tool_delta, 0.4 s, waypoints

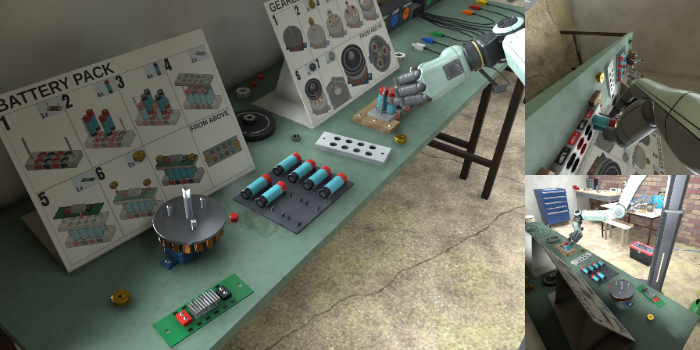R 308 577 1076, -64 56 53, -64 0 -77, 11, tips 19 35 149, 20 78 150, 8 52 87, -13 48 79. Base. Camera 642, -1 60 80, 100 1 0

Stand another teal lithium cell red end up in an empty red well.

R454509470501507510500t500500500i500500500m499501501r500500500 B500500500
